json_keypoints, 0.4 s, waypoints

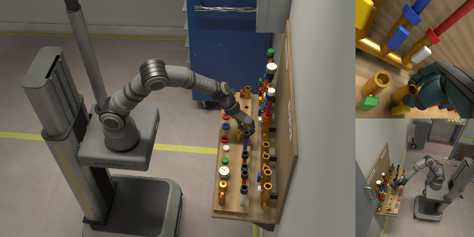R 553 99 80, 6 -3 -100, 89 -45 7, 19, tips 13 22 104, 20 54 106, 5 53 105. Base. Camera 516 -925 1348, -15 64 -76, 99 15 -7
{"arm": {"points": [546.3, 103.0, 199.5, 535.6, 107.9, 78.5, 570.8, 90.4, 81.1], "thumb": [12.6, 21.7, 104.2], "index": [20.1, 54.0, 105.6], "middle": [5.4, 53.4, 105.1]}, "base": [0.0, 0.0, 0.000]}

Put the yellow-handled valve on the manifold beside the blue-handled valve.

{"arm": {"points": [546.9, 101.8, 246.9, 542.7, 103.6, 126.3, 565.0, 92.4, 127.9], "thumb": [13.6, 32.7, 101.2], "index": [19.3, 48.6, 104.1], "middle": [5.4, 48.4, 103.1]}, "base": [0.1, -0.2, 0.000]}
